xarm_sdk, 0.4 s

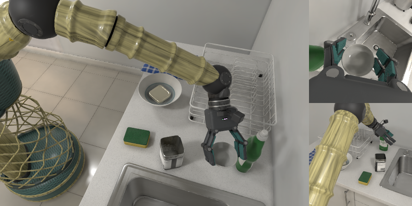R 744 -877 171, -22 -71 -67, -95 30 0, 83. Camera 428 -1031 782, 29 56 -78, 88 -47 -1
arm.set_servo_cartesian([743.7, -876.9, 171.0, -179.8, -48.1, -107.8])
arm.set_gripper_position(632)

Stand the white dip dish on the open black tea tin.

arm.set_servo_cartesian([711.3, -840.3, 171.7, -179.8, -48.1, -107.8])
arm.set_gripper_position(560)
